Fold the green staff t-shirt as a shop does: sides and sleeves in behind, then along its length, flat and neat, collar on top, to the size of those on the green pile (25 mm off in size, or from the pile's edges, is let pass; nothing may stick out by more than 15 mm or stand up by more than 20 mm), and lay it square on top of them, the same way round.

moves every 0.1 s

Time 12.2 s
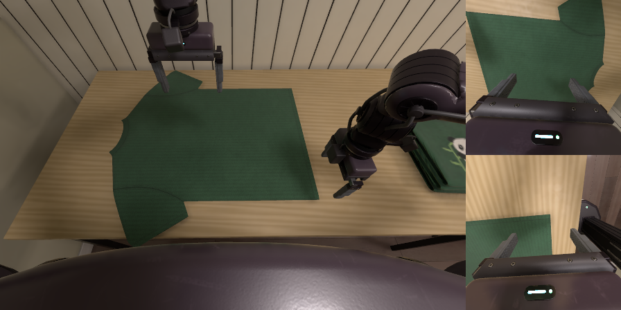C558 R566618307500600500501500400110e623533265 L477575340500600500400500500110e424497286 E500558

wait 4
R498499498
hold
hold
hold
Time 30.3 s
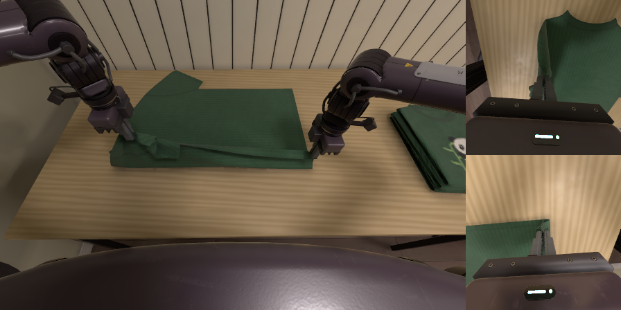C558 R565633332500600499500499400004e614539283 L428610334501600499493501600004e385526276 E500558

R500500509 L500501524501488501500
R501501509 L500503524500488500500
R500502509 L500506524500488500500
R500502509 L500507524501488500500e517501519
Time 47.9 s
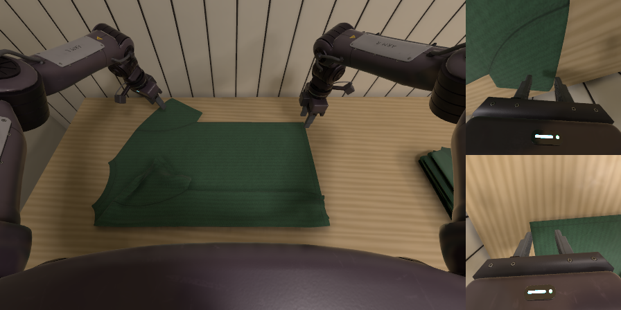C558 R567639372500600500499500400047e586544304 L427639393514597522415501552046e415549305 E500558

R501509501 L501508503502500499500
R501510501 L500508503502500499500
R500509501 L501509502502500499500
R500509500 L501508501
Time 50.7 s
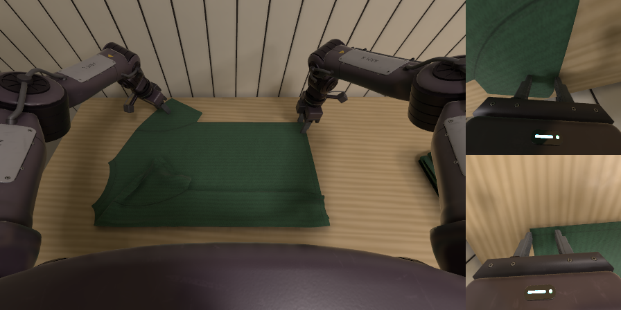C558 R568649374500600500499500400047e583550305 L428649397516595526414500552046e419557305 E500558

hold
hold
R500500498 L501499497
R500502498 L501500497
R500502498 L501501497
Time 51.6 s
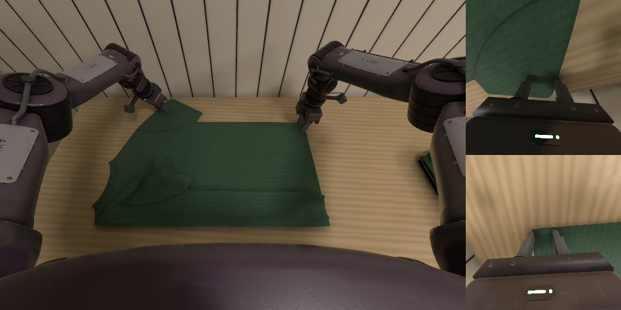C558 R568650374500600500499500400037e583551306 L429649397516595526414500552046e419557306 E500558

R501503499500500500509
hold
hold
R500503497
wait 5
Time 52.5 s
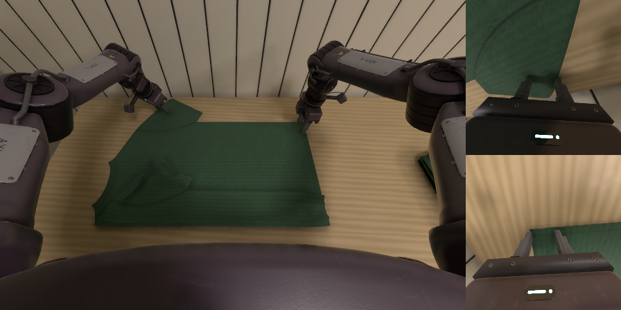C558 R568650374500600500499500400046e582551306 L429649397516595526414500552046e420557306 E500558

R500502497500499500494 L501501497500500500494
hold
R500503497
hold
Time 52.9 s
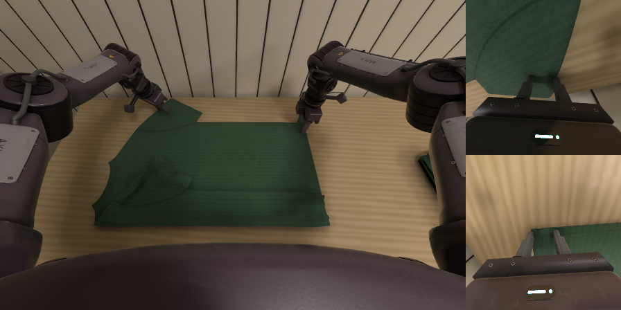C558 R568650374500600500500500400040e582551306 L429649397516595526414500552040e420557306 E500558

L500501498
hold
R501503498500500500497 L501502497500500500496
R501502497
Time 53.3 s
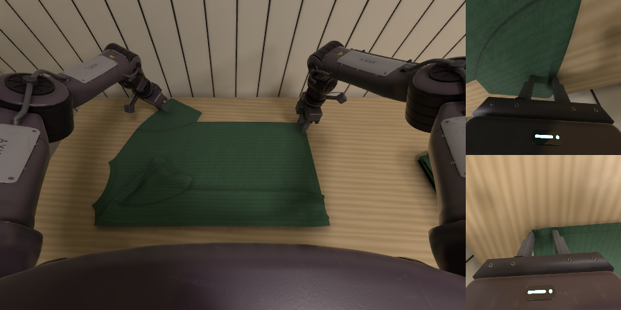C558 R568650374500600500500500400037e582551306 L429649397517595526414501552037e420557306 E500558

R500502496501500500495 L502502496500500500496
R500503495 L503502496
R501503496500500500496 L503502496500500500496
R501503495 L503501495
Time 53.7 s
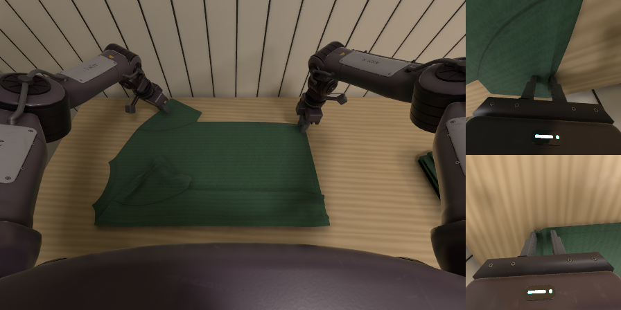C558 R568650373500600500500500400028e584551305 L430649397517595527414501552029e419557306 E500558

R500503495500500500496 L502502496500500500495
L502502496
R501503495500500500495 L503502496500500501496
L503502496
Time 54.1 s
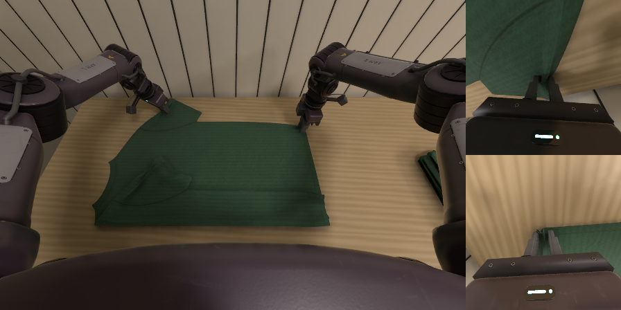C558 R568650372500600500500500400019e585550305 L431649396516595527414500552020e418557306 E500558

R501503495500500500497 L503502496500500500496
L503503496
R501503495500500500495 L502503496500500500496
R501503494 L503502496
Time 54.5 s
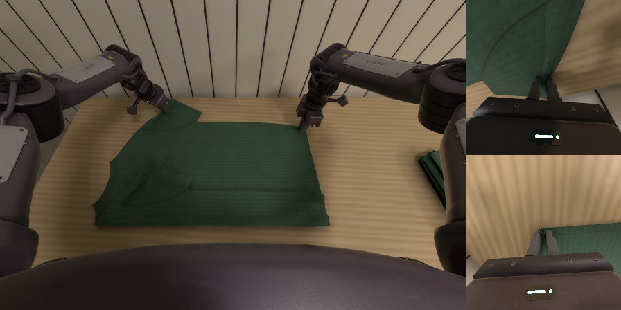C558 R568650371500600501500501400011e587550304 L432649396517595527415500552012e416556305 E500558

R501503495500500500497 L502502496499499500497
R500503495 L503502496
R501503495500500499495 L503503496500500500495
R501502495 L503503496
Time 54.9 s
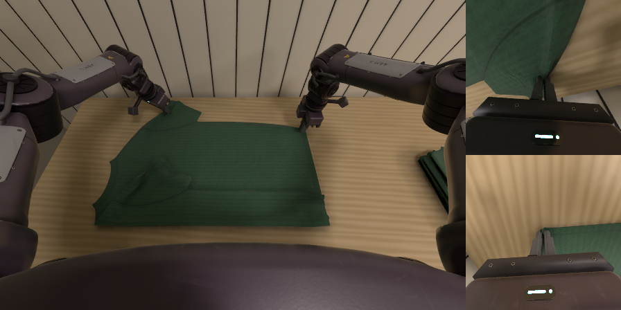C558 R568650370500600501500501400004e588550304 L432649395517595527414500551004e416556305 E500558

R501503495 L502502496
R500503495 L503502496
L503503496
R501503496
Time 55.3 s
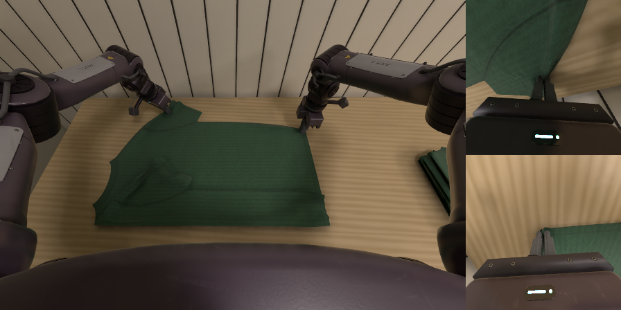C558 R568650369501600501500501400004e589549303 L433649395516595527414500551004e415556305 E500558

L501502497
hold
L501503497
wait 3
R501502496499500500500 L501501496499502501500
R501500496 L501498494499503502500
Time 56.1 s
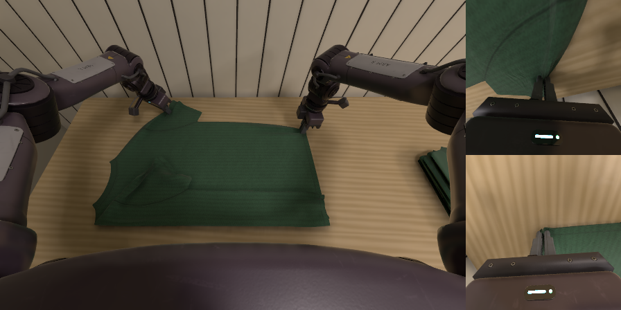C558 R568650369500600501500501400004e589549303 L433649394516595527415500552004e415556305 E500558

R501497495499500501500 L501494493499505503500
R500495494 L500489491499507503500
R500493494 L500486490498509503500
R500492494 L500485489498509504500
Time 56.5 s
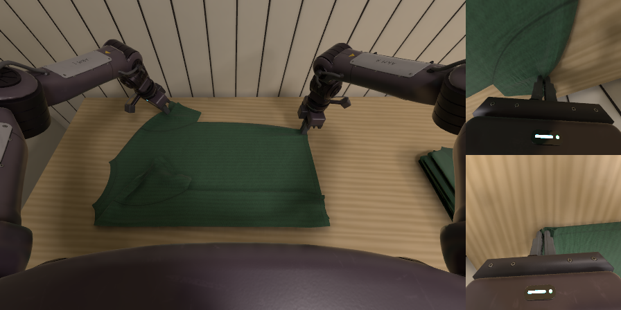C558 R568648367500600500500500400004e591548302 L433645391515596523421498561004e413552304 E500558

R500492495 L501485488499509504500
R501493495 L500486487498509504500
R500493494 L499485486498509503500
R500493493 L500483484498510503500
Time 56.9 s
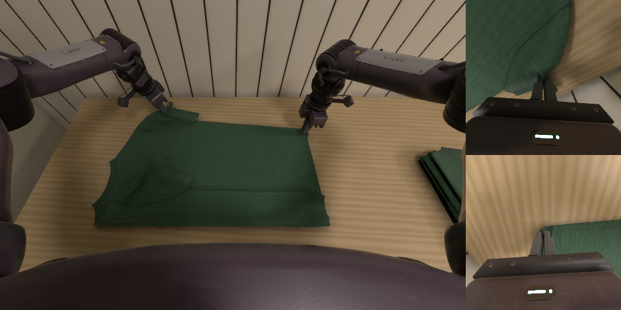C558 R568645365500600500500500400004e593546300 L433639386512597519430495571004e410546302 E500558

R500492493 L500482482498511504500
R500492493 L500481482498511504500
R500493493 L500482481497511504500
R500493492 L500482481497512504500
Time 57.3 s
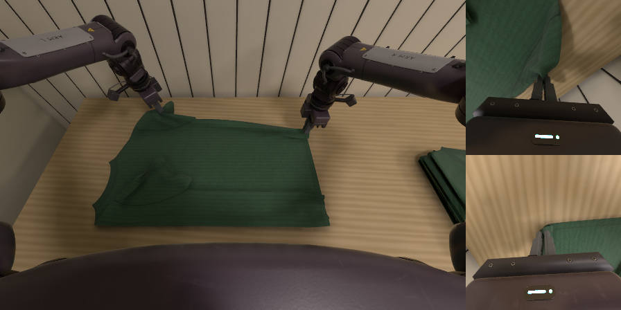C558 R568642362500600500500500400004e596545299 L433631379509599514443494582004e407539300 E500558

R501494492 L501483481498512503500
R500494492 L500485481498512503500e499484496
R500494492 L499486482497512503500e502486498
R500494493 L500485482497511503500
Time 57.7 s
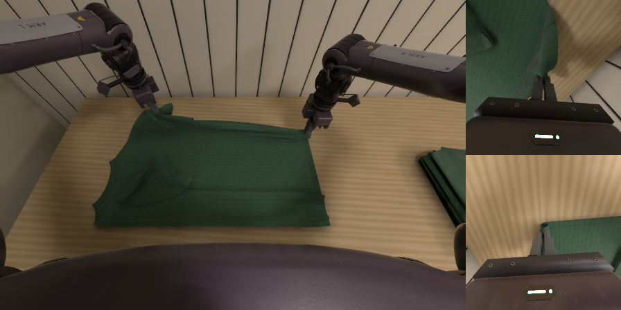C558 R568640359500600500500500400004e599543297 L433624372506599509460494591004e404532297 E500558

R500495493 L500486482497511504500
R500496492 L499486482497512504500
R500496491 L499487482497512503500
R500495491 L500487481497512502500
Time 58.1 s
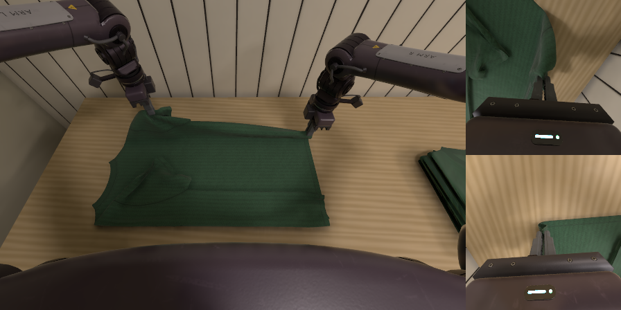C558 R568638356500600500500500400004e601542295 L433619364502600504477496597004e403528295 E500558

R500495492 L500488481497513502500
R500496492 L500490482497513502500
R500497493 L499493482498512502500
R500499493 L499496482499512501500
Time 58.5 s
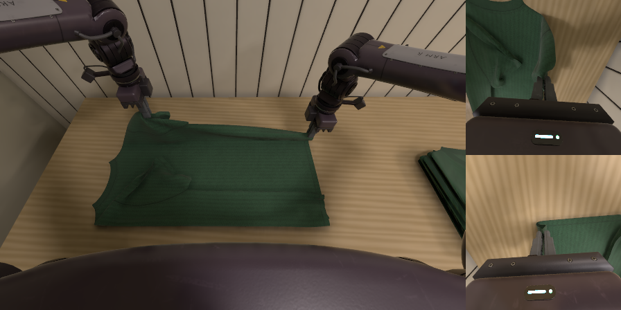C558 R568636354500600500500500400004e603542293 L433614357500600500496500600004e401524292 E500558

R500500492 L500500481499513501500
R500501491 L500503481500513500500e495496494
R500502492 L500507482500513500500
R500503492 L500510482500514500500
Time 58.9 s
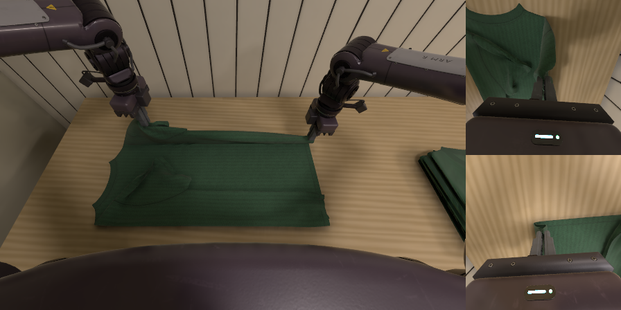C558 R568637351500600500500500400004e605542292 L433616349499600500516500599004e397522288 E500558

R500504492 L499514481500514500500
R500505492 L499515481500514500500
R500505492 L500516481500513500500
R500505492 L500516482500513500500e493511498
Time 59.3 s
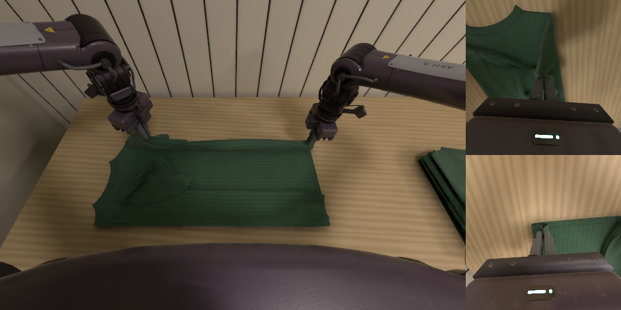C558 R568639348500600500500500400004e607543290 L433623341499600500536500593004e393525285 E500558

R500505492 L500516483500513500500e492514498
R500505492 L500515483500512500500
R500505492 L500514482500513500500
R500505492 L500513482500513500500e493510496
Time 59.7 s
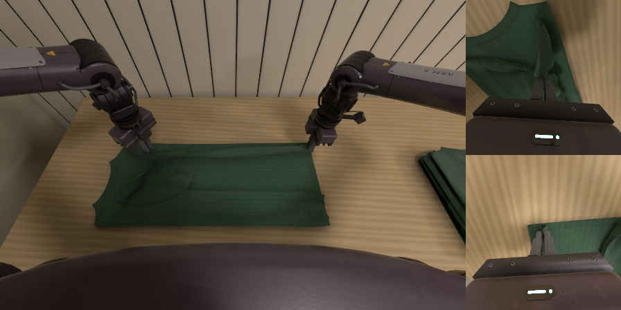C558 R568642345500600500500500400004e608544289 L433630334499600500554500584004e389529283 E500558

R500505492 L499515481500513500500e492515496
R500505492 L499516481500514500500e493513496
R500505492 L500516481500514500500e495513497
R500505492 L500516481500513500500e494514496
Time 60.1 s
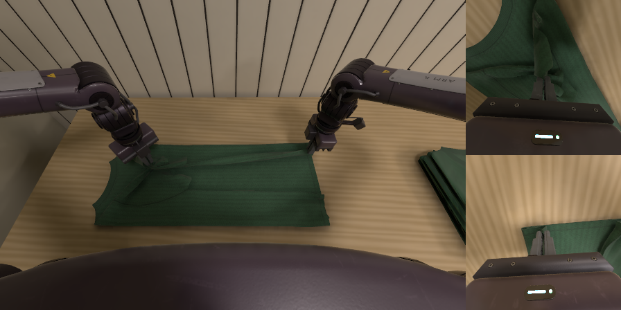C558 R568644341500600500500500400004e610545288 L433637326499600500570500572004e385535280 E500558

R500505492 L500515482500513500500e493513495
R501505492 L500514483500512500500e496513497
R501504493 L500512485500510500500e495512496
R500503494 L499509488500509500500e498509498
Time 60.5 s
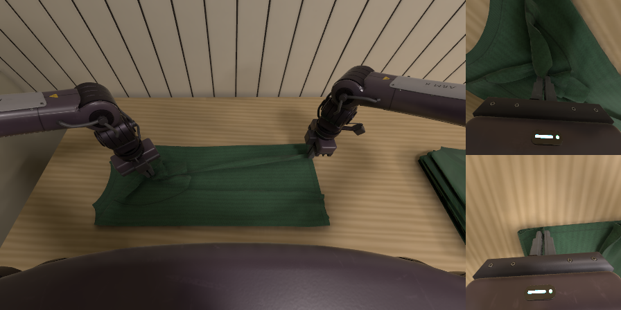C558 R568647339500600500500500400004e611546287 L433643319500600500581500558004e382541277 E500558

R500502496 L500507492500506500500
R500502497 L500505494500504500500
hold
hold
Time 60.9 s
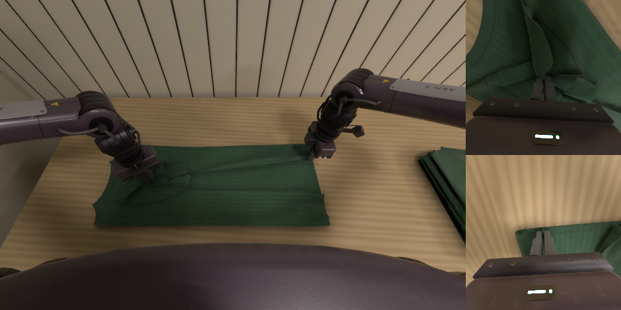C558 R568647338500600500500500400004e611547287 L433646317500600500585500552003e381542277 E500558

hold
hold
hold
L500500501
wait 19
R501500498
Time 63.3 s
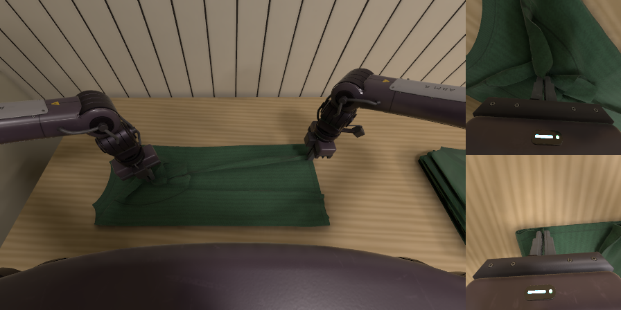C558 R568647338500600500500500400004e611547287 L433646317500600500585500552003e381542277 E500558

R501500497 L499499498
R500500495 L499499497
R500499493 L499499496
R500499492 L499499496
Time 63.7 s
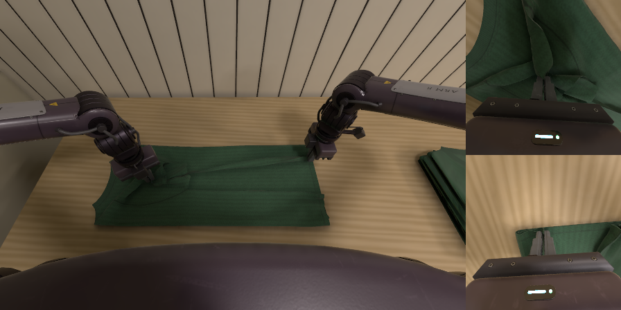C558 R568647336500600500500500400004e612547286 L433645317500600500585500552003e381542276 E500558

R500499493e498497501 L499499495
R500500493 L499499495
R500500493 L499499496
R501500494 L499499497
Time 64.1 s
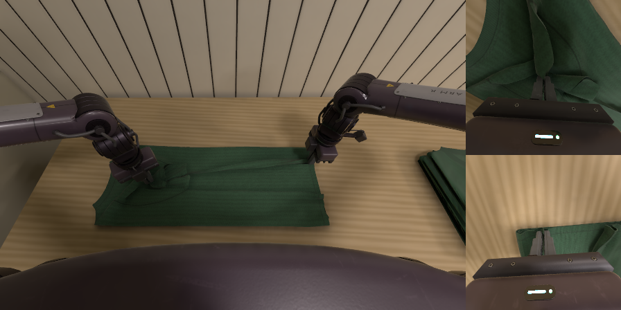C558 R568648333500600500500500400004e613546285 L432645315500600500585500552003e380542275 E500558

R501499496 L499499497
hold
R500500499 L500499499
R500500499
hold
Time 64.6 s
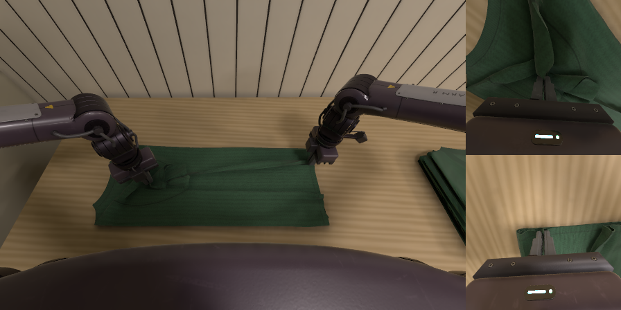C558 R568648333500600500500500400004e614546284 L432645315500600500585500552003e380542275 E500558

hold
L501500498
L501500497
L502499495
L503499494499500500500
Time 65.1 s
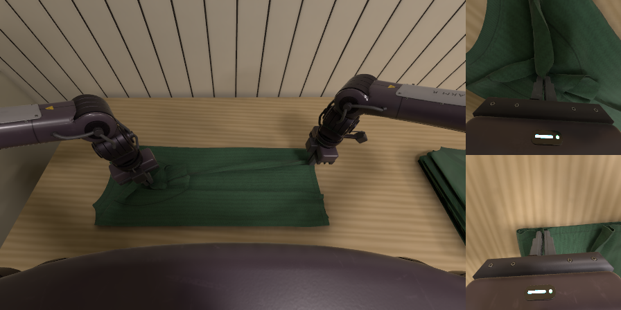C558 R568648333500600500500500400004e614546284 L433645314500600500585500553003e380542275 E500558

L503499494
L503500495
L503500496
L502499496
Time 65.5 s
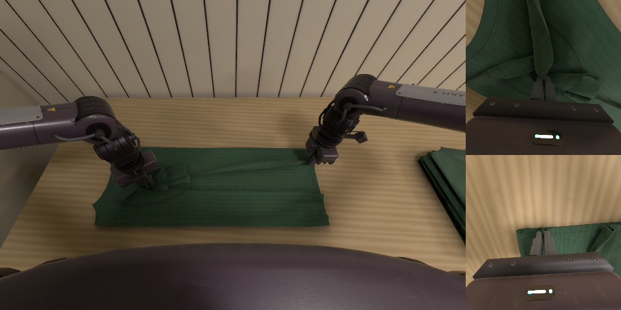C558 R568648333500600500500500400004e614546284 L434645312500600500585500552003e380542275 E500558

hold
hold
hold
R500500498500500499510 L500500499500500500510
L499500499500499500511
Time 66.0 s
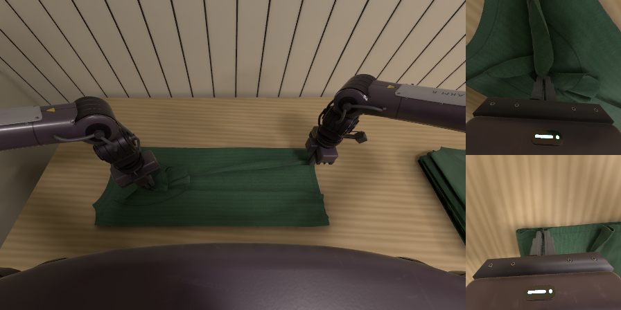C558 R568648332500600500500500400004e613546284 L434645312500600500585500553003e380542275 E500558

R500500497 L498500498
R500499496500500500515 L498499497500500500518
R500499496 L497499497
R500499496500500500507 L497499497501500500509
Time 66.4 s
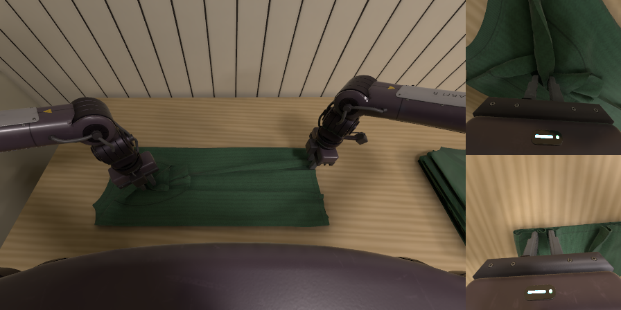C558 R568648331500600500500500400028e614546284 L433645311500600500585500553028e379543274 E500558

R500499495 L496500497
R500499495500500500508 L496500497500500500508
R500499495 L496500497
R500500495 L496499497
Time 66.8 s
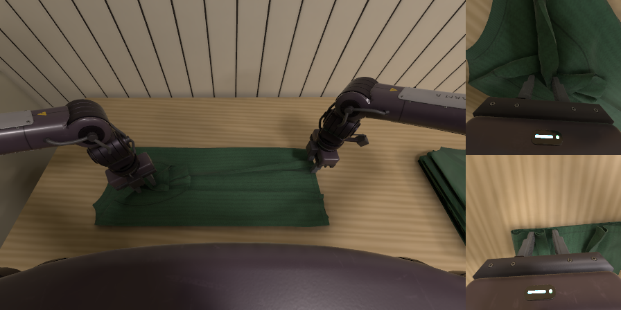C558 R568648329501600500500500400036e615546283 L431645310500600500585500553036e378543271 E500558

R500499495 L496499497
R500499494500500500505 L495499497500500500505
R500499493 L495499496
R500499492 L495498495
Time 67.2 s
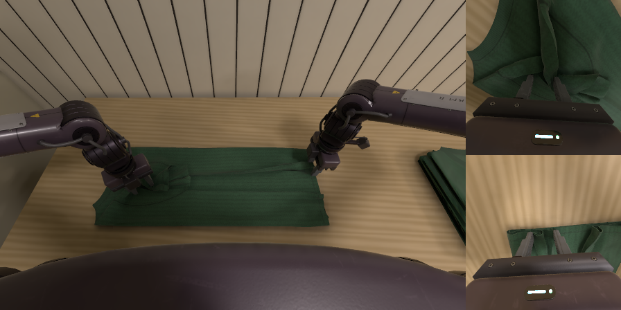C558 R568647327501600500500500400041e616546282 L429645309500600500585500553041e377543269 E500558

R500498492 L495497495
R500498493500500500505 L495497496500500500505
R500498494 L496498497
R500497494 L497497497
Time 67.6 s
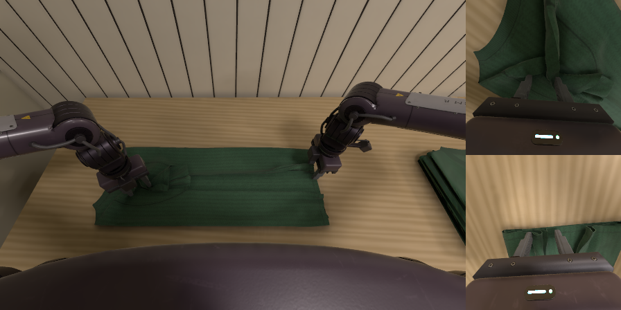C558 R568647324501600499500499400046e617546280 L427644308500600500585500553046e375544266 E500558

R501495495 L498495497
R501493495 L499492498
R501490495 L499489499
R502487495 L499486499
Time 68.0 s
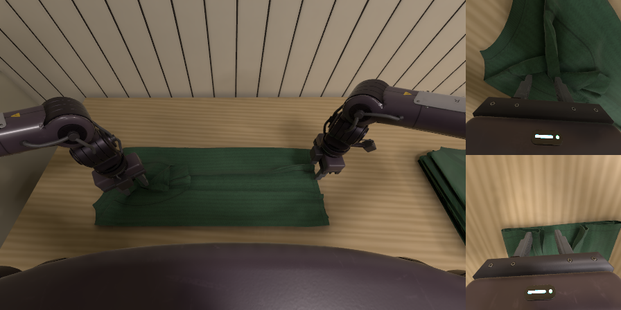C558 R568643323501600500500500400046e618545278 L427640307500600500585500553046e374543264 E500558

R503484495 L499484498
R504482495 L500482498
R504480496 L500481498
R503480496 L500480499
